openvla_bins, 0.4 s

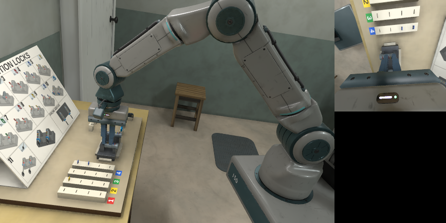R -190 91 800, -14 87 47, -99 -14 -5, 10. Base. Camera 1390, 14 -87 -47

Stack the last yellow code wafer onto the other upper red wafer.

128 127 126 128 128 128 36 128 128 128
